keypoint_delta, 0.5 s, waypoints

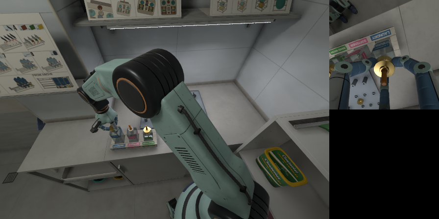R -277 565 358, 1 100 0, -73 1 68, 31, tips 0 -24 145, 21 12 145, -19 12 145. Base. Camera 1561, 0 76 65, 100 0 0

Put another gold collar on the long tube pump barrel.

R501504499453501499548500500t500529483i462480472m535477471 B500500500
